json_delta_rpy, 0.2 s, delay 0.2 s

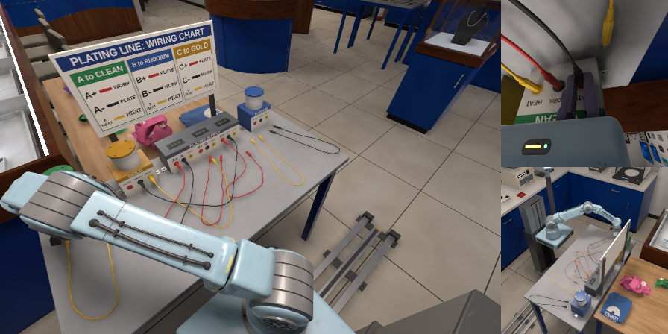R 679 339 60, 26 -1 -97, 0 100 -1, 11. Base. Camera -1 132 715, 52 -45 -72, -65 -76 0

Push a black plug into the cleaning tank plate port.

{"arm": {"position": {"x": -2.1, "y": -0.8, "z": 0.0}, "rotation": {"roll": 0.3, "pitch": 0.2, "yaw": -0.2}, "grip": 0.36}}
